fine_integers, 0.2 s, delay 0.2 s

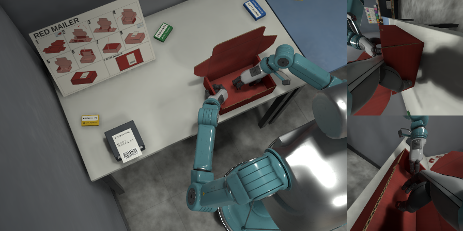R 446 -14 808, 7 2 -100, 21 98 3, 36, tips 15 21 124, 21 73 125, 4 72 125. L 486 129 808, 75 5 -66, -4 100 3, 4, tips 15 -37 124, 21 -56 124, 5 -57 125. Base. Camera 19 512 2122, 31 -14 -94, -42 -91 0
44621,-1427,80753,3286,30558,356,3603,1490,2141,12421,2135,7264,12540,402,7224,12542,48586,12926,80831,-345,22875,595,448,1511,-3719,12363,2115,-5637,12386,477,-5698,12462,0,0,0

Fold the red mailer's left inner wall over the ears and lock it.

44659,-1411,80696,3285,30563,355,7095,1480,158,12424,2138,9173,12546,399,9253,12550,48634,13080,80386,-292,22707,635,731,1513,-3610,12364,2087,-5850,12411,474,-5904,12466,-13,9,0
